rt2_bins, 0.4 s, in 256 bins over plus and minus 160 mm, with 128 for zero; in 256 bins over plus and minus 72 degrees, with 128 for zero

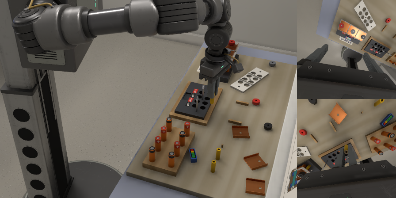R 545 -88 137, 0 0 -100, -47 -88 0, 12. L 547 271 277, 0 0 -100, 0 -100 0, 110. Base. Camera 526 -1225 949, -13 79 -60, 99 16 -1

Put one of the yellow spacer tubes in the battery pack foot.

0 109 181 144 128 128 128 235 128 128 128 128 128 128 0 128 128 128
